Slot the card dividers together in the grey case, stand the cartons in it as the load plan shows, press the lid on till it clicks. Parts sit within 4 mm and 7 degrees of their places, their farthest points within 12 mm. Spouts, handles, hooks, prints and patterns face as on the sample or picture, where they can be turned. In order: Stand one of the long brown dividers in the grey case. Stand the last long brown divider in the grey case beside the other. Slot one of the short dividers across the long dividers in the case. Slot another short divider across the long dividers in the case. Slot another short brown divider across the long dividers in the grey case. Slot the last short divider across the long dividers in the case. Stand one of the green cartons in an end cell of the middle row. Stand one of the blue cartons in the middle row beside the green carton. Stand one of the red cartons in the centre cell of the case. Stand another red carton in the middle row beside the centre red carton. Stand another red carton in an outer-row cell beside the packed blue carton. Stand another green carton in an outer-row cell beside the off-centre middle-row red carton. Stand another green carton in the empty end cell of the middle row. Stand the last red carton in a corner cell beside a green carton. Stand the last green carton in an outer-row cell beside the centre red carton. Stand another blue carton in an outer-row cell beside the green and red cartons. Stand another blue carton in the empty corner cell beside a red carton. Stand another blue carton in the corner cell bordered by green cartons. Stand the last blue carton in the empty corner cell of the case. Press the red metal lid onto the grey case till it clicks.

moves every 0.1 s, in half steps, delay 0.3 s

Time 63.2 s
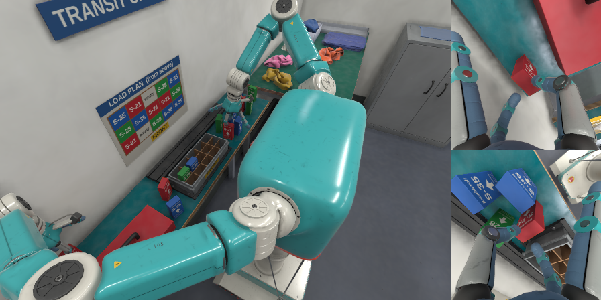C547 R502662446484598507462500407029t500479623i594500610m500521623r404500608e553565481 L383661305499600501597501476026t500520623i594500611m500480623r407500612e443596265

R503516500500500500500e510576539
R503510500e507554525
Re503524510
hold
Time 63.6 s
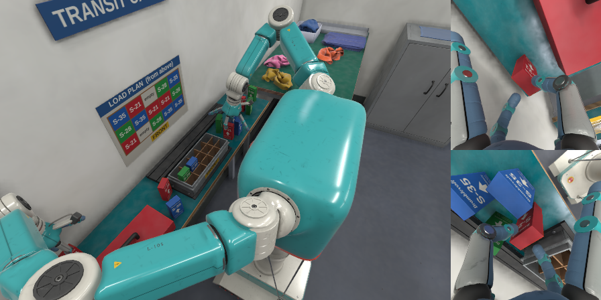C547 R502667445484599506462500408033t500477623i594500610m500523623r404500608e554580489 L382661305499600501597501476026t500520623i594500611m500480623r407500612e443596265

hold
hold
Rt500504500i502500498m500495500
hold
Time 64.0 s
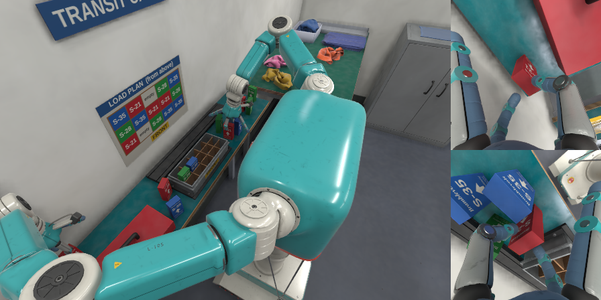C547 R502668445484599506462500408033t500477623i594500610m500523623r404500608e554583490 L382661305499600501597501476026t500520623i594500611m500480623r407500612e443596265

Rt500505500m500495500
Rt500504500m500495500
Rt500504500m500495500
Rt500505500m500494500
R501488498t500502499m500496498
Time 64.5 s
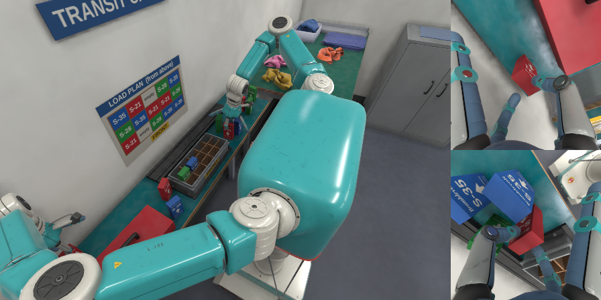C547 R502668445484599506462500408023t500482623i593500611m500518623r404500608e554583490 L382661305499600501597501476026t500520623i594500611m500480623r407500612e443596265

R501470498t500503498i500500499m500494497r503500503
R501432498t500505498i499500501m500491496r505500504
R497400490501492498500t500506498i499500501m500493497
R480398466500468497500r503500503
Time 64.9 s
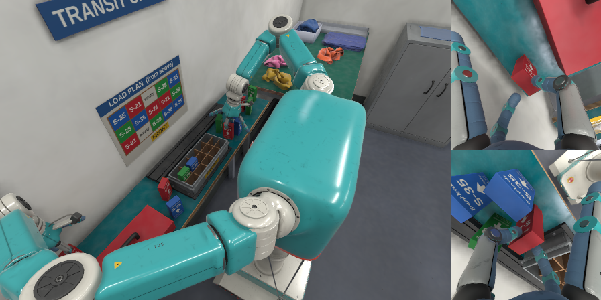C547 R502665445484599506462500408020t500483623i593500611m500516624r404500609e555581490 L382661305499600501597501476026t500520623i594500611m500480623r407500612e443596265

R460416438499442494500r504500503
R444452417500420493500e423478460
R431482403499406494500i499500501m500493497e400496454
R429494396498398499500
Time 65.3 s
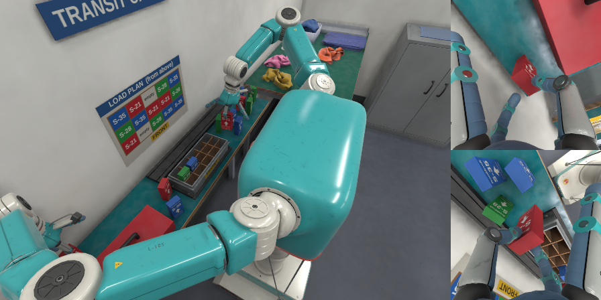C547 R496644436486599502492501400019t500484623i592500613m500516624r410500614e555573486 L383661305499600501597501476026t500520623i594500611m500480623r407500612e443596265

R432498398497398500500r502500501
R436500406498408503500
R444500417495418507500
R460510438495438507500
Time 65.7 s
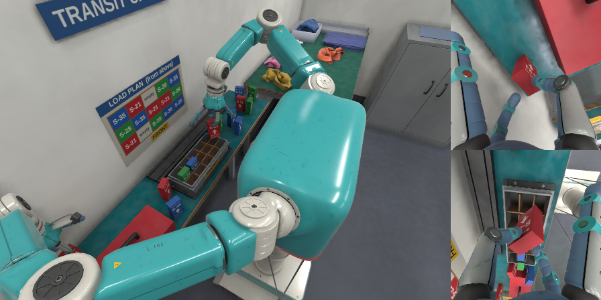C547 R482643416490599493555499416019t500484623i591500613m500516624r412500615e533575475 L382661305499600501597501476026t500520623i594500611m500480623r407500612e443596265

R476524461497460505500
R488532482500480503500
R497534493
R501520498499500502500
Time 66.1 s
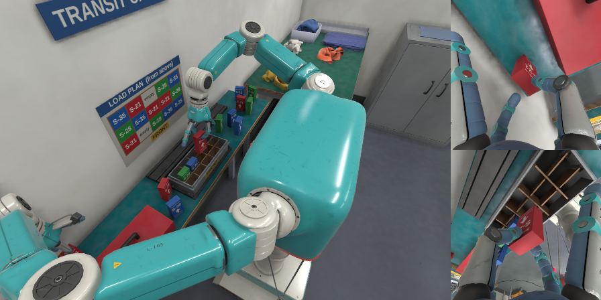C547 R473646402492599485587499451019t500484623i591500613m500516624r414500616e520582467 L382661305499600501597501476026t500520623i594500611m500480623r407500612e443596265

hold
R502498501
hold
hold
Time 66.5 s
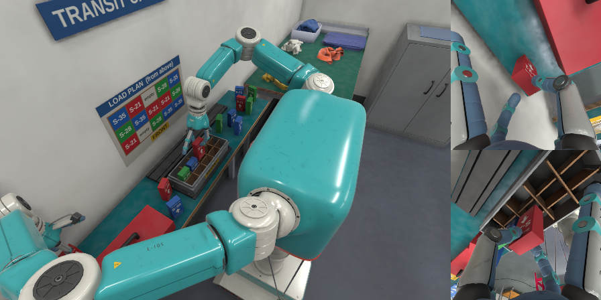C547 R472651401492598485589500453019t500484623i591500613m500516624r414500616e519584467 L382661305499600501597501476026t500520623i594500611m500480623r407500612e443596265

hold
R503512500502498501500
R503530500503498502500
R503550500
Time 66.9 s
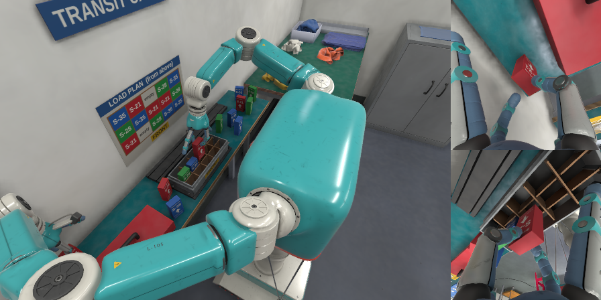C547 R472652401492598485588500453019t500484623i591500613m500516624r414500616e519585467 L382661305499600501597501476026t500520623i594500611m500480623r407500612e443596265

R503560500e490526498
R503552500
R501536498
R501518498
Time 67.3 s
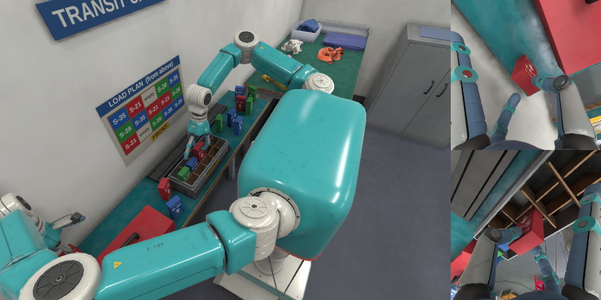C547 R472663401491599486589501454019t500484623i591500613m500516624r414500616e517589466 L382661305499600501597501476026t500520623i594500611m500480623r407500612e443596265

hold
hold
Rt500504498m500495498
Rt500501499m500498499
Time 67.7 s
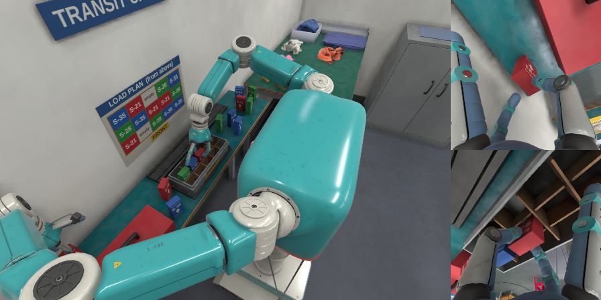C547 R472667401491599486589501454021t500483623i591500613m500517624r414500616e516592466 L382661305499600501597501476026t500520623i594500611m500480623r407500612e443596265

Rt500499500m500501500
R503496500t500498500m500502500
R501484498t500497500m500503500
R500468500
R504446505500498500500t500499500i501500499r498500499
R511432515502492501500i503500497r494500496
R526448547505476503500i504500497r493500495
R541478580510462507500i506500495r494500495
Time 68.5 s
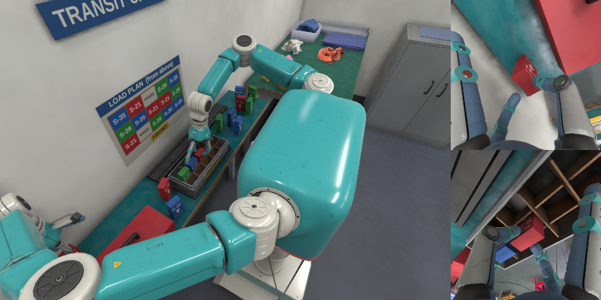C547 R473661402491599486589501455026t500480623i591500613m500520624r413500615e518588467 L382661305499600501597501476026t500520623i594500611m500480623r407500612e443596265

R551494604511452508500i506500495r496500496
R556496615513446506500i503500497r497500497e593496570
R558496619514444508500i502500498
R561498619514444508500
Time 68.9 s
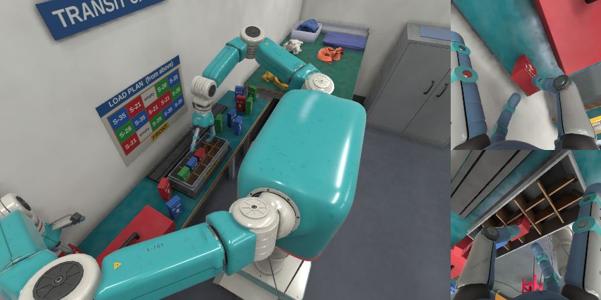C547 R480654418490599489598508479026t500480623i595500610m500520624r406500610e530585478 L382661305499600501597501476026t500520623i594500611m500480623r407500612e443596265

R560498620514444505500
R558498619515442503500
R557498618517442504500e610500524
R558496616517442504500
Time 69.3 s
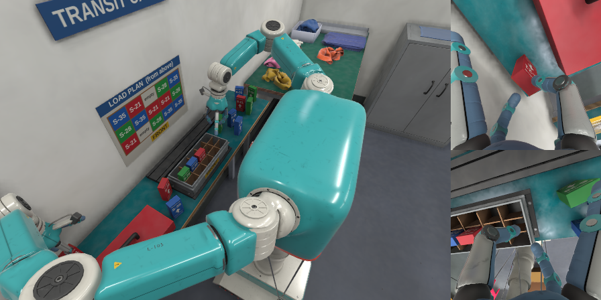C547 R492654445488599494597513522026t500480623i596500609m500520624r404500609e555586491 L382661305499600501597501476026t500520623i594500611m500480623r407500612e443596265

R559496617516444501500
R558498619516444501500
R557498618516442501500
R556498615517444500500
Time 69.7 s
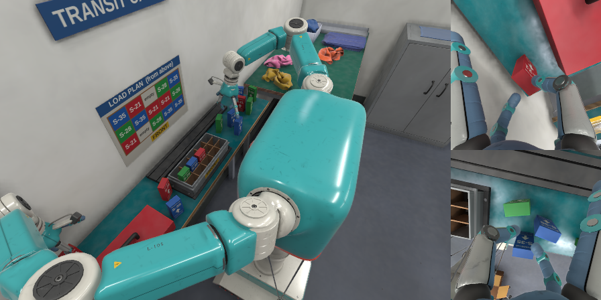C547 R503654468486599500581511557026t500480623i596500608m500520624r404500609e579586495 L382661305499600501597501476026t500520623i594500611m500480623r407500612e443596265

R549508598514452500500
R538520575511464498500
R521530544508480499500
R507532515503492500500
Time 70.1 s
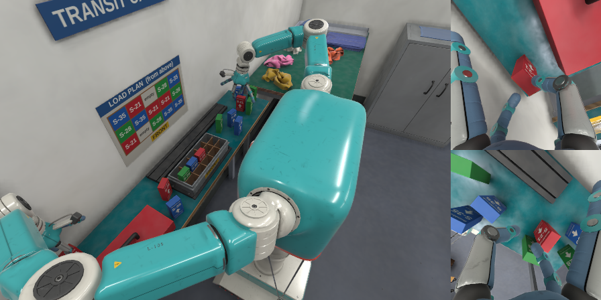C547 R516655496484599505548503588026t500480623i596500608m500520624r404500609e596588493 L383661305499600501597501476026t500520623i594500611m500480623r407500612e443596265

R500520500
hold
R501498498
hold
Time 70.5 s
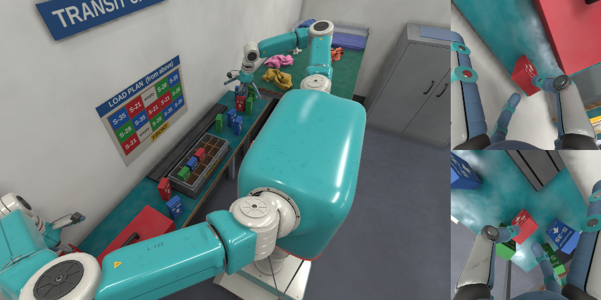C547 R519661501485599507539500592026t500480623i596500608m500520624r404500609e597589493 L382661305499600501597501476026t500520623i594500611m500480623r407500612e443596265

R501498498t500497500m500503500
R501504498
R501512498
R503518500
R502520501502498501500
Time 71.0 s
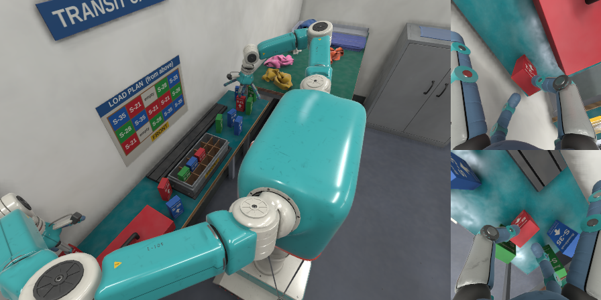C547 R518662501485599507539500592030t500478623i596500608m500522624r404500609e597589494 L382661305499600501597501476026t500520623i594500611m500480623r407500612e443596265

R500518500
R501514498500500500500
R501508498
hold
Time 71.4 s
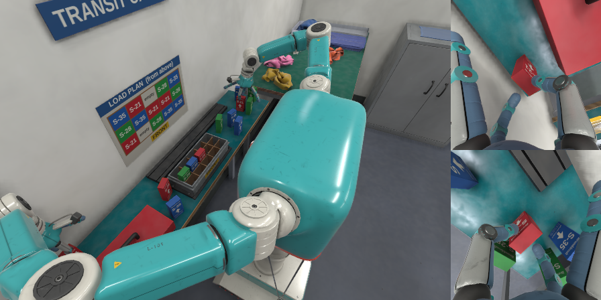C547 R518667501484598507538499592032t500477623i596500608m500523624r404500609e596590494 L382661305499600501597501476026t500520623i594500611m500480623r407500612e443596265

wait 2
Rt500506500m500494500
hold
Rt500506499m500493499
Rt500506499m500493499
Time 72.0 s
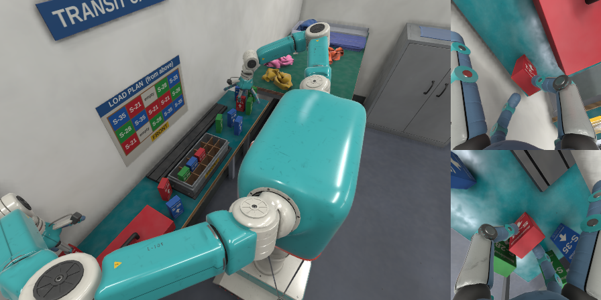C547 R519668501484599507539500592030t500478623i596500608m500522624r404500609e595591494 L382661305499600501597501476026t500520623i594500611m500480623r407500612e443596265

Rt500501500m500497499
R503492500t500504498i498500502m500494497r501500501
R503470500i495500504r502500502
R501442498t500505498m500493497r503500503
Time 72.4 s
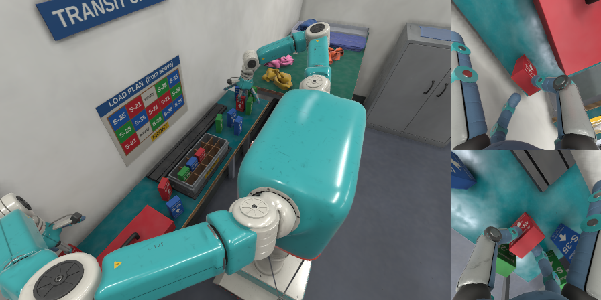C547 R519668501484598507539500592020t500483624i596500608m500517624r404500609e595591494 L382661305499600501597501476026t500520623i594500611m500480623r407500612e443596265

R500406497i496500504r504500503
R499384492500496500500i495500504r505500504
R487400466498484499500r505500504e497476493
R473430437500470497500
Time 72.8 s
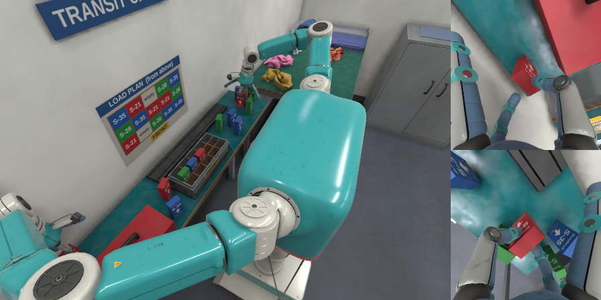C547 R518653501484598507538499592020t500484623i591500613m500516623r408500612e598588493 L382661305499600501597501476026t500520623i594500611m500480623r407500612e443596265

R457462409501456496500i499500500r504500503
R447488387501446496500
R444498378501440496500i499500500
R444498378498440496500e406490505
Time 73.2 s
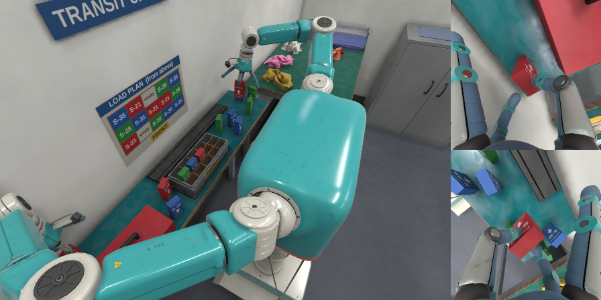C547 R511640485485599503513499599019t500484623i587500615m500517623r412500615e593584493 L383661305499600501597501476026t500520623i594500611m500480623r407500612e443596265

R444498378497442498500e399488498
R444498378498442499500e394494491
R444496378499440502500e391496482
R445496380499440502500e389500473
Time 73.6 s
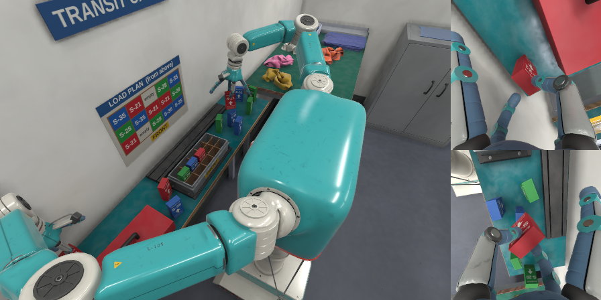C547 R501640462488599497473500596019t500484623i586500616m500517623r413500616e573582494 L382661305499600501597501476026t500520623i594500611m500480623r407500612e443596265

R445496380498442503500e389502463
R446498382496442502500e391502453
R453498393497448505500
R462502412497458505500
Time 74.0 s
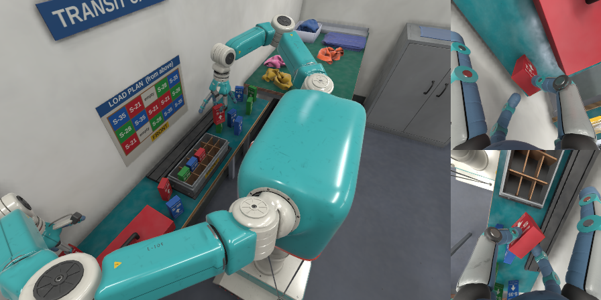C547 R488640435490599491434500575019t500484623i586500616m500516623r413500616e548582488 L382661305499600501597501476026t500520623i594500611m500480623r407500612e443596265

R474522440498470503500
R485542465499482502500
R493546485
R499540494
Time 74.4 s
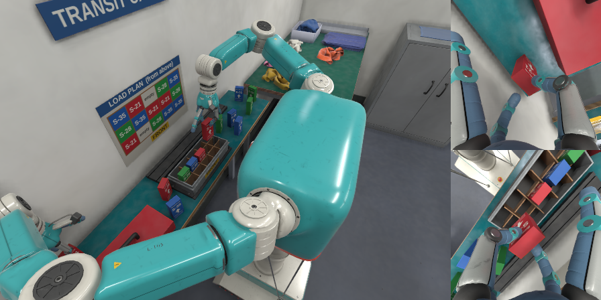C547 R479644415492599485412500548019t500484623i586500616m500516623r413500616e531584478 L382661305499600501597501476026t500520623i594500611m500480623r407500612e443596265

R503522500499500502500
hold
hold
hold
